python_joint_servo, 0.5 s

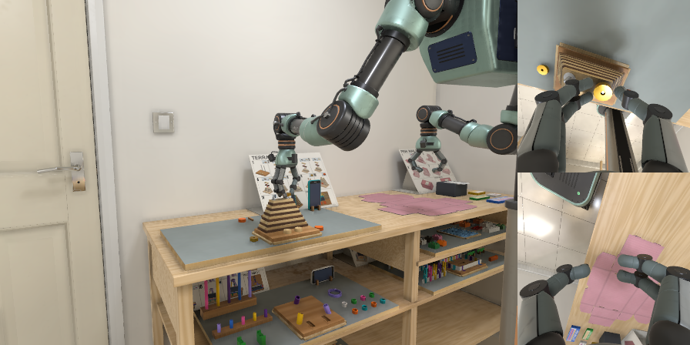R joints 4 -2 111 -2 -115 -31, 422 -229 192, 0 0 -100, 87 50 0, 35, tips 0 -26 130, 12 26 131, -12 25 131. L joints 5 29 96 29 -100 115, 440 391 153, 0 0 -100, 38 -93 0, 30, tips 0 24 146, 12 -23 146, -12 -23 147. Torso joints 870. Base. Camera -496 835 326, 93 -34 -10, -34 -94 -2
right.servo_j([0.066, -0.034, 1.938, -0.038, -2.003, -0.533])
right.gripper.move(0.035)
right.move_thumb(0.000, -0.026, 0.130)
right.move_index(0.012, 0.026, 0.131)
right.move_middle(-0.012, 0.025, 0.131)
left.servo_j([0.081, 0.501, 1.671, 0.507, -1.737, 2.007])
left.gripper.move(0.030)
left.move_thumb(0.000, 0.024, 0.146)
left.move_index(0.012, -0.023, 0.146)
left.move_middle(-0.012, -0.023, 0.147)
torso.move(0.870)
base.move(0.000, 0.000, 0.000)

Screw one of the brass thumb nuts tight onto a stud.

right.move_index(0.012, 0.025, 0.131)
left.servo_j([0.083, 0.500, 1.668, 0.509, -1.738, 2.928])
